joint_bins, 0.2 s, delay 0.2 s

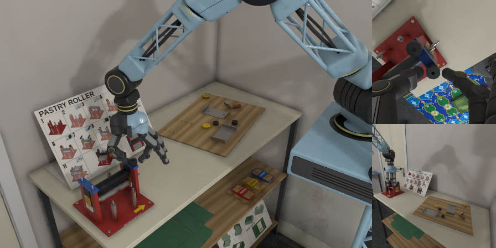R joints -56 43 -29 100 27 45 148, 621 384 1020, 0 -1 -100, -70 -71 1, 32, tips 0 -31 176, 30 103 173, 0 25 178, -30 102 173. Torso joints 613. Camera -66 1014 1707, 51 -68 -52, -80 -60 -1

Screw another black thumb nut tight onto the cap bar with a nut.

142 125 147 128 111 125 66 55 128 128 128 128 132 125 128 128 128 128 133 124 128
